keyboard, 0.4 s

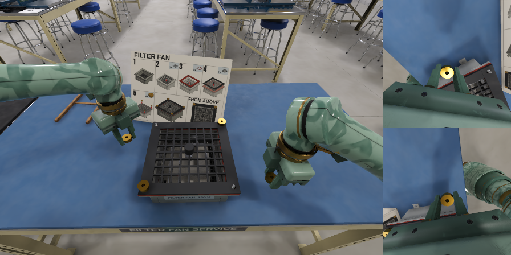R 210 407 210, 1 100 0, 2 0 -100, 29. L -205 405 345, 0 100 -1, 71 1 71, 29. Base. Head 0 46. Camera 551, 0 72 69, 100 0 0

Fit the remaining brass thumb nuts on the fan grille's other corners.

R> a78 r33 s10 q15 x29 L> d60 r32 w66 q22 x29
